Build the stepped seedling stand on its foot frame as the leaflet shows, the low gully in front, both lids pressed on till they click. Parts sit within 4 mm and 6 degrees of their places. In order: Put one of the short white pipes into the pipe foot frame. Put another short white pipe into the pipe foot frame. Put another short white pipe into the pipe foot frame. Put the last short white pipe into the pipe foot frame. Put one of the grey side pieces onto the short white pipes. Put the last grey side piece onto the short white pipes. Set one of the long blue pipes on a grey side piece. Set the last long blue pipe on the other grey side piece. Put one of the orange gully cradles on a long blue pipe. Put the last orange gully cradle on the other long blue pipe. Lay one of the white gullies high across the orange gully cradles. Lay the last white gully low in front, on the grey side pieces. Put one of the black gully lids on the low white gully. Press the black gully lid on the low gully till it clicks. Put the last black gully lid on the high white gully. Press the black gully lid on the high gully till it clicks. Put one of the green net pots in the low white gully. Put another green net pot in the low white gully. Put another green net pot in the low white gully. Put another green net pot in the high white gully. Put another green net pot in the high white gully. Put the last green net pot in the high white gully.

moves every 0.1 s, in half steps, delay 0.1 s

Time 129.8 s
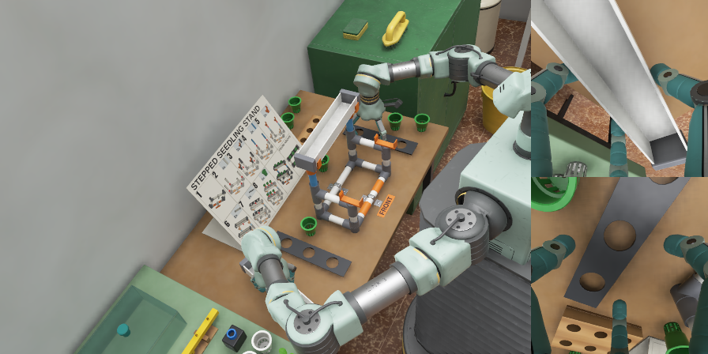C549 R529821559500600500445500417096t500444647i549528647m451528647e600756552 L447808412500600500576500566076t500543649i541475649m460475649e476738348

L604396524500528500500
L613408530500534500500
L619418537499536498500
L624428546499538498500e477472547
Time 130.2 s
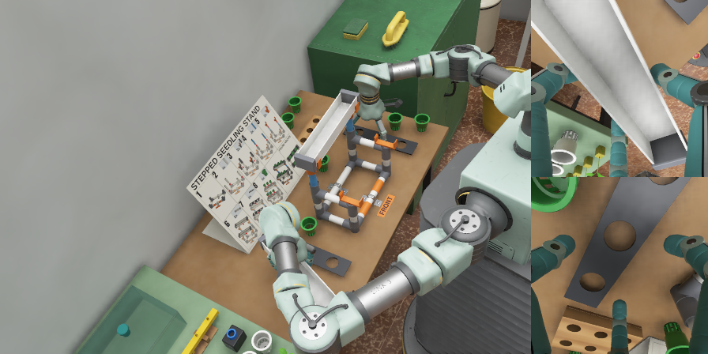C549 R529821559500600500445500417096t500444647i549528647m451528647e599757552 L462791416499600500584501554076t500543649i541475649m460475649e477734347

L624434554499540498500e469468564
L622442563500542500500
L618448572500544500500
L613454582499546498500
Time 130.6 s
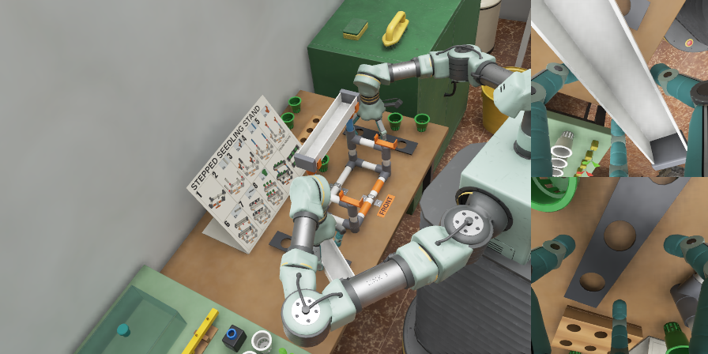C549 R529821559500600500445500417096t500444647i549528647m451528647e599756552 L482780424499600500594501533076t500543649i541475649m460475649e473729355

L608460594499548498500
L600466604499548498500
L592472612499548498500
L582478621499548498500
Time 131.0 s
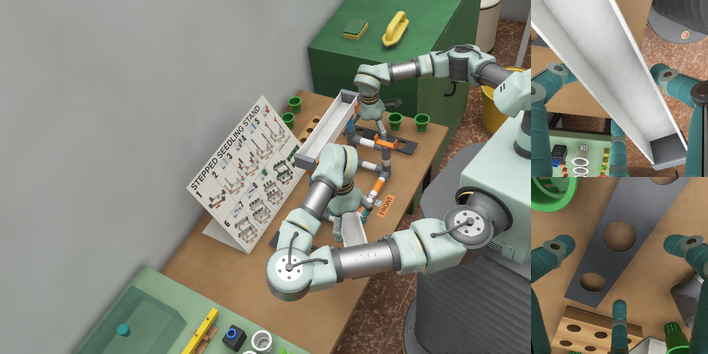C549 R529821559500600500445500417096t500444647i549528647m451528647e599756552 L499773439499600499600501507076t500543649i541475649m460475649e466724378

L573484626502548499500
L562490633502546499500
L550494636502544499500
L539500639500544500500
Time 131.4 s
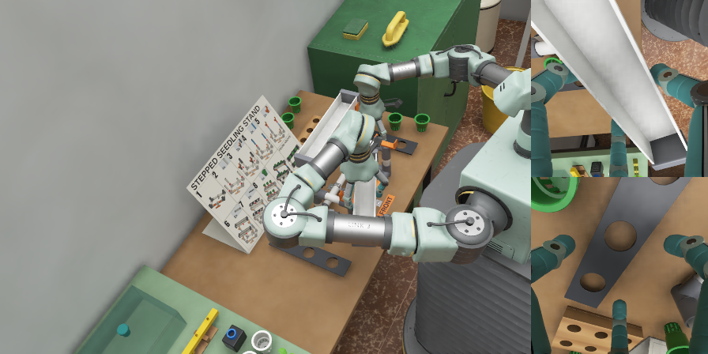C549 R529821559500600500445500417096t500444647i549528647m451528647e599756552 L511771459500600499598500480076t500543649i541475649m460475649e467720406

L531506639500542500500
L523516633502538499500
L515522620502534499500
L508532593502526499500
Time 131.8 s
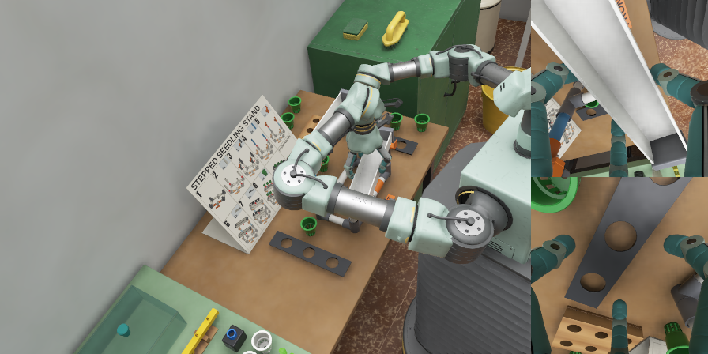C549 R529821559500600500445500417096t500444647i549528647m451528647e600756552 L516772482500600499590500457076t500543649i541475649m460475649e474717428

L502538564502518499500
L500530533
hold
L501502502
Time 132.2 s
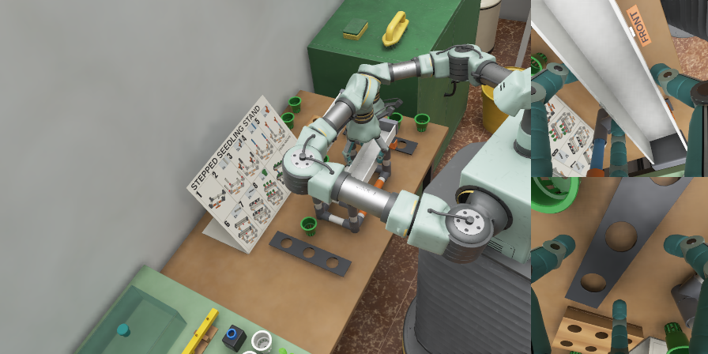C549 R529821559500600500445500417096t500444647i549528647m451528647e600756552 L517778496500600499584499447076t500543649i541475649m460475649e478719438

hold
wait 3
L501496496
hold
hold
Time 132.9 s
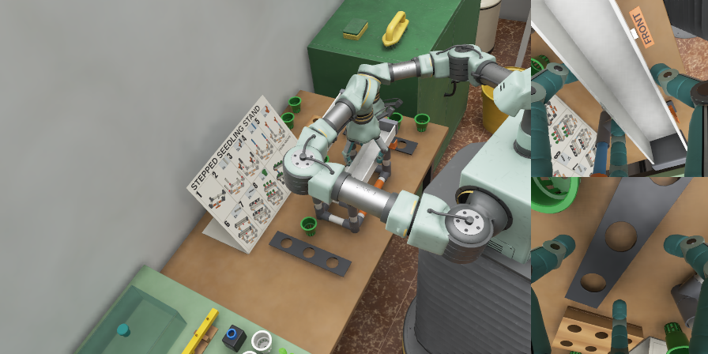C549 R529821559500600500445500417096t500444647i549528647m451528647e600756552 L517779496500600500584500446076t500543649i541475649m460475649e478720438

hold
R501508496 L501500496
R501520496 L500502494502502499500
R501532496 L500508494
R501534498 L500512494
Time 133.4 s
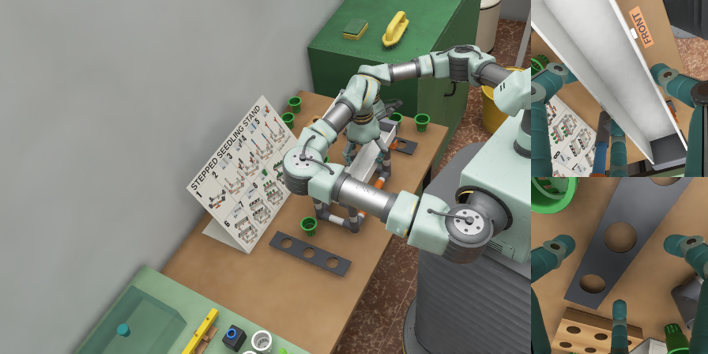C549 R529822559500600500445500417096t500444647i549528647m451528647e600757552 L517779496500600500584500446076t500543649i541475649m460475649e478720438

R499532498502498501500 L501516496
R501526498 L501520498
R501516496 L501524498
R501506498500500500500 L501528498
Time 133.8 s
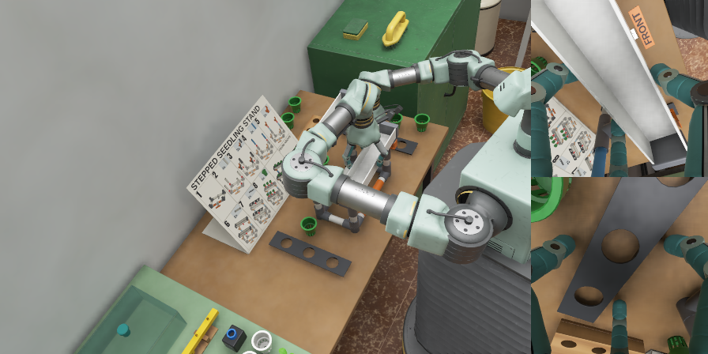C549 R529828559500600500445500416096t500444647i549528647m451528647e599761551 L517782496500600500584500446076t500543649i541475649m460475649e477722437

L501526498
L501522498
L501512498
hold
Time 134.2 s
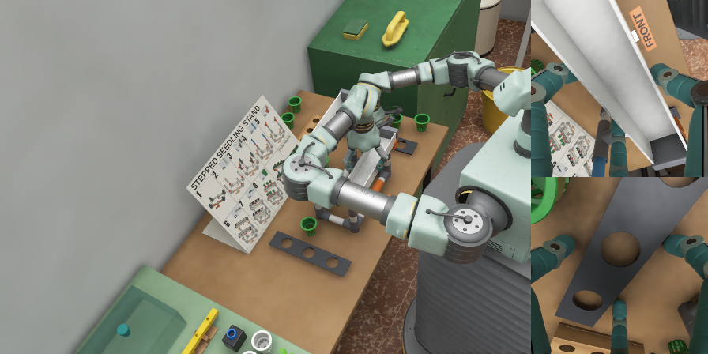C549 R529829559500600500445500416096t500444647i549528647m451528647e599761550 L517786496500600500584500446076t500543649i541475649m460475649e477725437

hold
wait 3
R501496496
hold
hold
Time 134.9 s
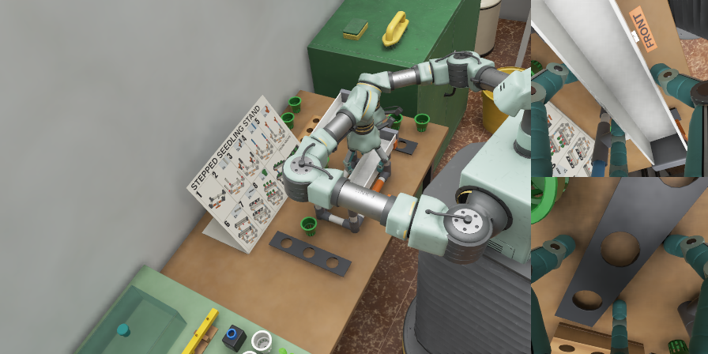C549 R529829559500600500445500416096t500444647i549528647m451528647e599761550 L517787496500600500584500446076t500543649i541475649m460475649e477726438

hold
Rt500509500i494496500m506496500
Rt500507500i494497500m506497500
Rt500505501i496498501m503498501
Rt500504501i497499501m502499501
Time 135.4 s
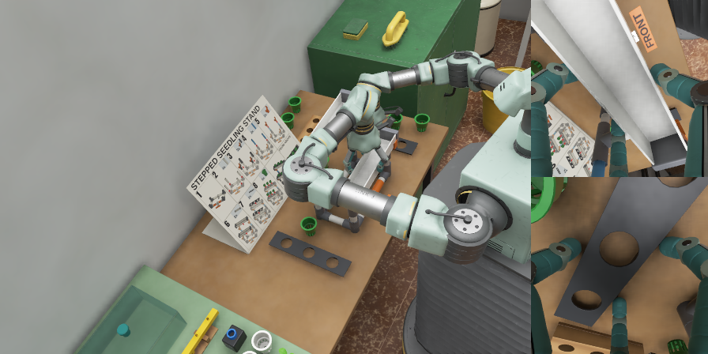C549 R529829559500600500445500416085t500450647i544525647m456526647e599761550 L517787496500600500584500446076t500543649i541475649m460475649e477726438

Rt500504501i498499501m502499501
Rt500505501i497498501m503498501
Rt500505501i497498501m504498501
Rt500505501i496498501m504498501
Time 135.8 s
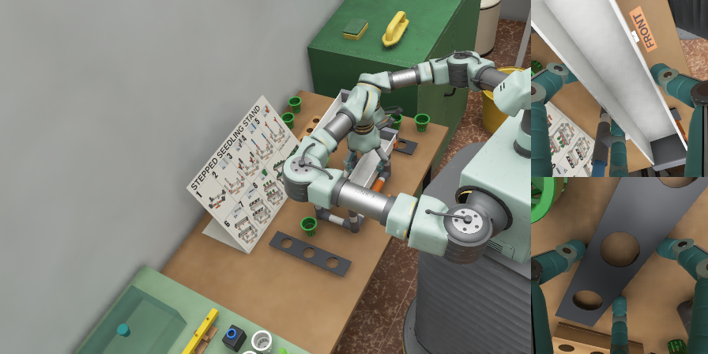C549 R529829559500600500445500416080t500454648i542525648m457525648e599761550 L517787496500600500584500446076t500543649i541475649m460475649e477726438

Rt500506500i496497500m504497500
Rt500507500i496497500m504496500
hold
Ri497497500m503496500
Ri498497500m502497500
hold
R501484498 L499498498t500497500i499502500m502502500
R501458498 Lt500499500i500500501m500500501
R505424495500498500500 L498496499t500502500i501499500m499499500
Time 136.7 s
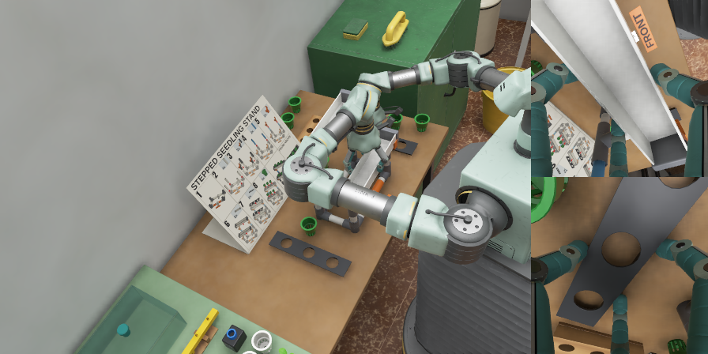C549 R529829559500600500445500416077t500456649i541525648m459525648e599761551 L517787496500600500584500446076t500543649i541475649m460475649e477726438

R508396490500496500500 Lt500503500i503499500m497499500
R518378481500492500500e516438521 L499484498t500504499i504498499m496498499
R526370472500486500500 L499462496t500510498i508497499m493497499
R535368462500480500500 L497436488500494500500t500513498i511495499m490496499e500468492
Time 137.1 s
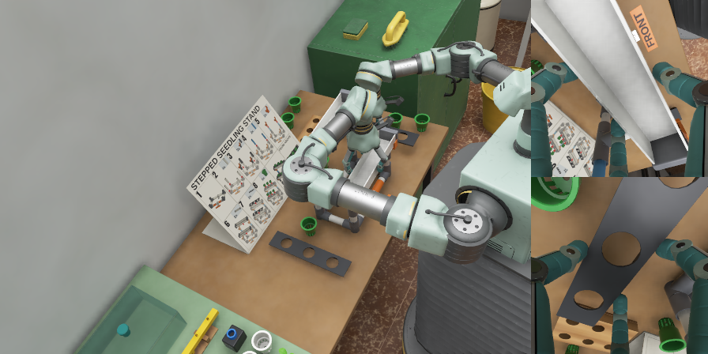C549 R530815558500600500447500415077t500456649i541525648m459525648e601753553 L516787496500600500584500446082t500546649i543473649m458474649e477726437

R545370451500474500500 L496414476500486500500t500509498i507497498m494498498e497454482
R552378437500468500500 L490400455500474500500i502499498m498500498e490446463
R557388425499460498500 L485394434500462500500t500500499i497502499e483444443
R557398412499454498500 L473398414500448500500t500499500e475450422
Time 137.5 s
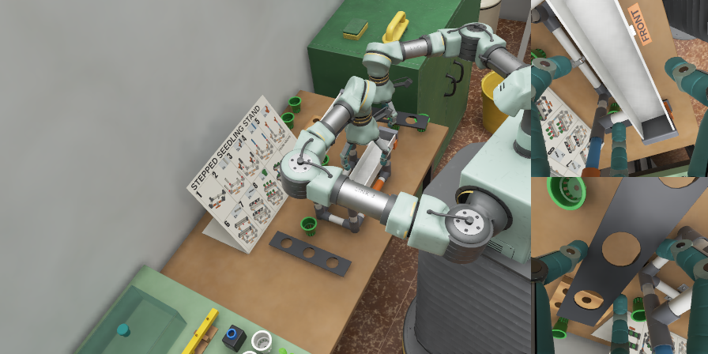C549 R537794551499600501459500409077t500456649i541525648m459525648e607741557 L516775493500600500587500451100t500557647i551470647m451471647e476719434

R555408403499446498500 L463408398500438500500e471458406
R547418390499438498500 L449422392498428501500i499501500e467472393
R537430381499430498500 L437436386498420501500e469482382
R518444373499422498500 L423460390498412501500
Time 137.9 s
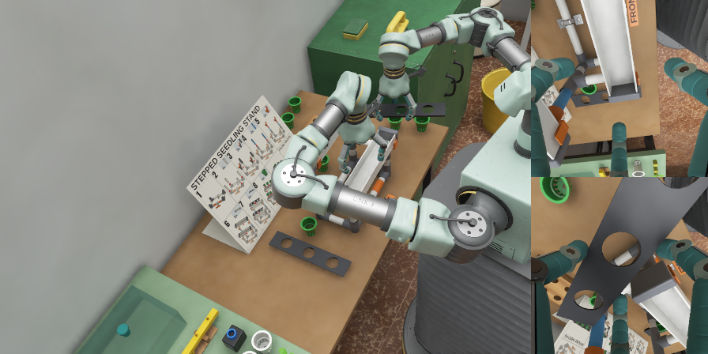C549 R546779536499600501486501401077t500456649i541525648m459525648e611731559 L510760478500600501598500481097t500557647i549471647m452472647e472711420

R496458369499418498500 L412482393500408500500
R470472369499416498500 L402512404500410500500
R444484374500416500500 L397538418500414500500
R424496384498420501500 L402566433498422501500
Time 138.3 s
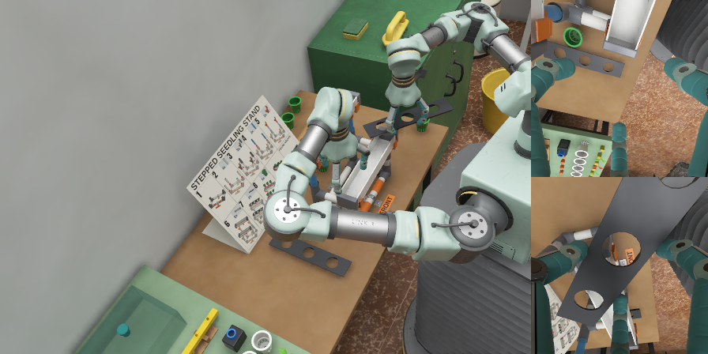C549 R547771515500600501531501405077t500456649i541525648m459525648e602725555 L497755461500600501595500531097t500557647i549472647m452472647e468712398

R408506396498424501500 L408586448498432501500
R402514410498434501500 L419604461498442501500
R399520423500442500500 L430614471500452500500
R412526441500454500500 L442624478501462502500
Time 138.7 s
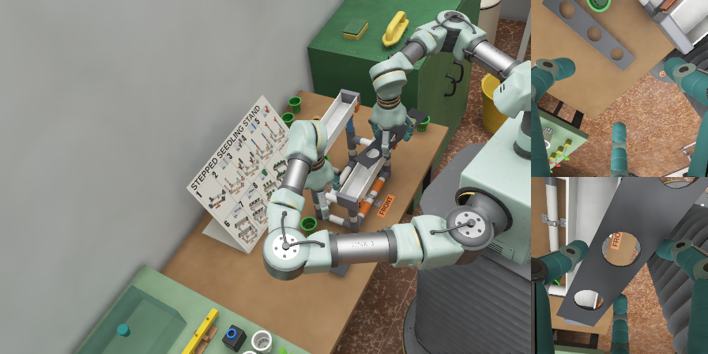C549 R533772497500600500569500427077t500456649i541525648m459525648e583722545 L481768451500600500574499567097t500557647i549472647m452472647e466722383

R430532456500464500500 L454628483501470502500
R455530472501478502500 L464634489501476502500
R478520487 L473636493500482500500
L482634494500488500500
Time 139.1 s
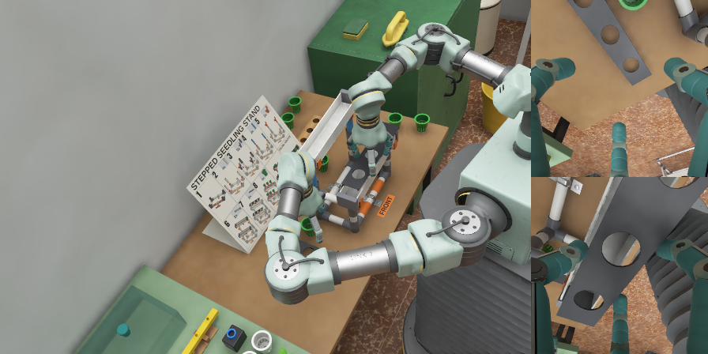C549 R520777489501600501583500445077t500456649i541525648m459525648e571723536 L472790448500600500560500580097t500557647i549472647m452472647e466734378

R502500499 L488628495501492502500
L495614497
L498598499501496502500
L500570500
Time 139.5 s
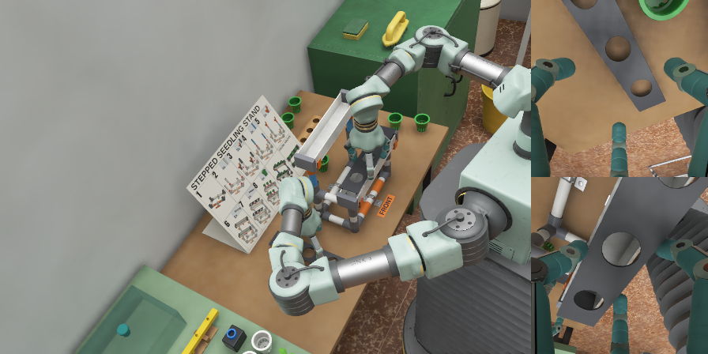C549 R518778488500600501584500446077t500456649i541525648m459525648e570724536 L469811447500600500555500584097t500557647i549472647m452472647e466745377

L502540499
hold
hold
hold
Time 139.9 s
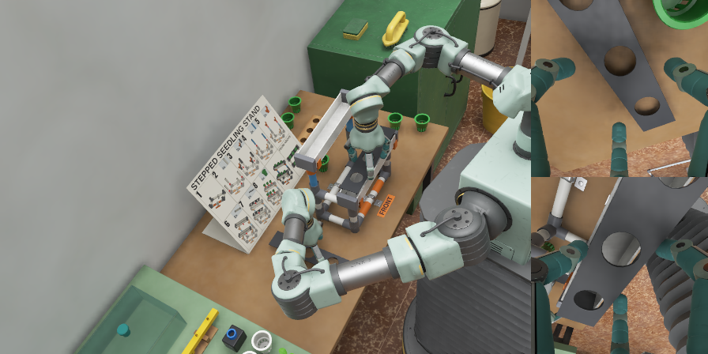C549 R518778488500600501584501446077t500456649i541525648m459525648e570724536 L468821447500600500554500584097t500557647i549472647m452472647e467749377

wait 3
R504498501 L504496501
hold
hold
L502496501
hold
hold
R501500504 L504510499
R500504506498500501500 L505522497500502500500
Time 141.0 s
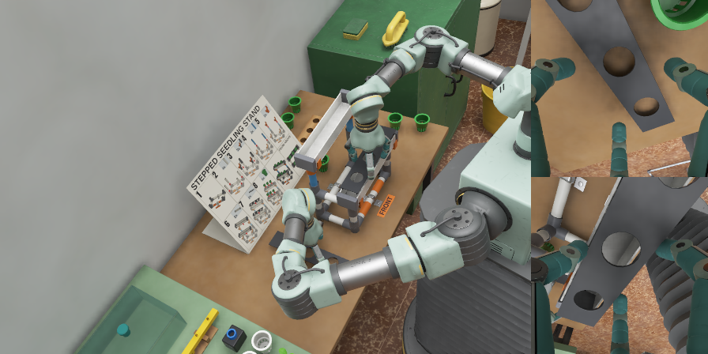C549 R519778488500600501584501446077t500456649i541525648m459525648e570724536 L468821447500600500554500584097t500557647i549472647m452472647e467749378

R500510506 L505534497
R501514502 L504536499
R502516499 L502532499
R502516499 L502526499
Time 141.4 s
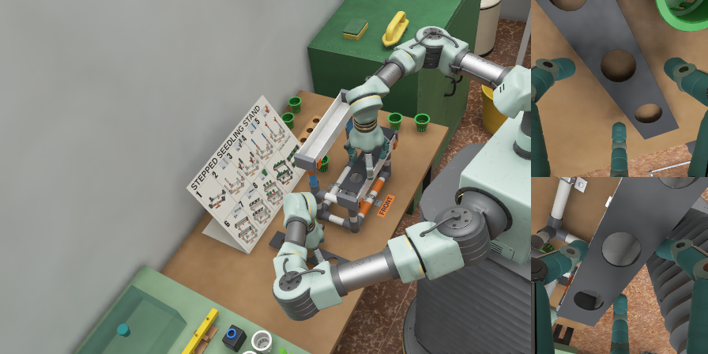C549 R518780489500600500584500446077t500456649i541525648m459525648e570725536 L469826447500600500554500584097t500557647i549472647m452472647e467752378

R502516499 L502514499
R504514499
R504510499
hold
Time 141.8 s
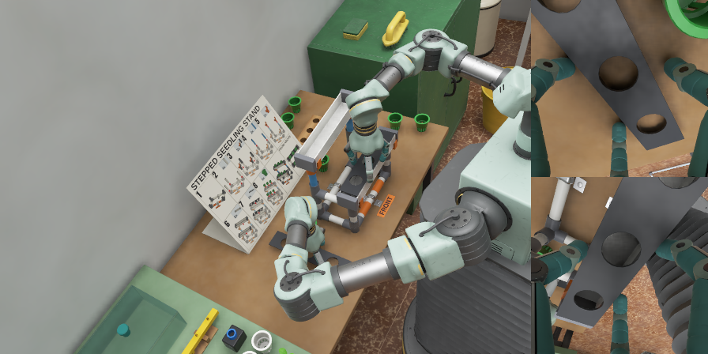C549 R518783489500600500584500446077t500456649i541525648m459525648e570727536 L469829447500600500554500584097t500557647i549472647m452472647e468754378

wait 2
Rt500503500i499498500m501498500
Rt500501500i500500501m500500501
Rt500498500i501501500m499501500
Rt500497500i503501500m497501500
Rt500496499i504502499m496502499
R504498499t500490498i507503499m493503499
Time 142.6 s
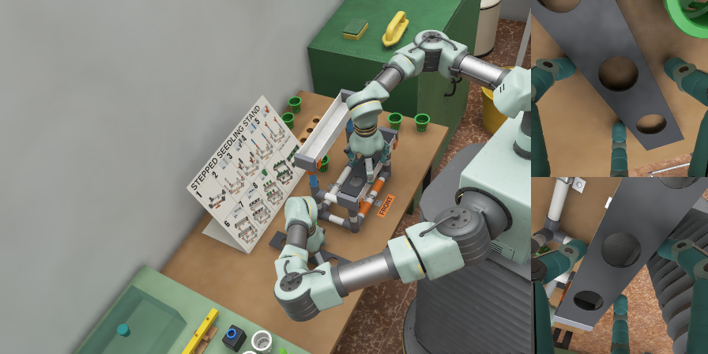C549 R518784489500600500584500446081t500454649i542526649m458526649e570728536 L469829447500600500554500584097t500557647i549472647m452472647e468754378

Ri507503499m493503499
Rt500494499i503501499m497501499
Rt500499499i499499499m501499499
R506496498t500501499m503498499e498508499
R506492498i498498499
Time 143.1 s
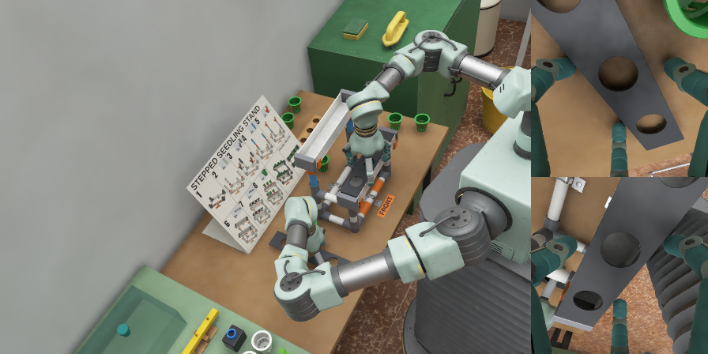C549 R518784489500600500584500446094t500445647i548528647m452528647e570728536 L469829447500600500554500584097t500557647i549472647m452472647e468754378

R506486498t500501500
R502480499500500500500
R499474498
R494478491
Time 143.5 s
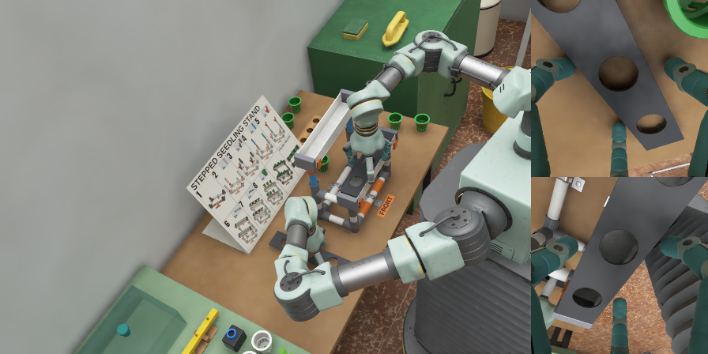C549 R519782489500600500584500446090t500447647i546526647m454527647e570728536 L469829447500600500554500584097t500557647i549472647m452472647e468753378

R488484485
R485492481
R485496483
R491498488
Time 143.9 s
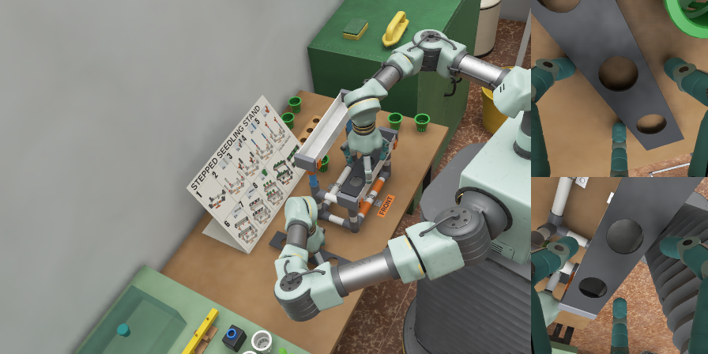C549 R516780487500600500584500446090t500447647i546526647m454527647e568726534 L469829447500600500554500584097t500557647i549472647m452472647e468754378

hold
hold
hold
Rt500509500i494497500m506496500
Ri495497500
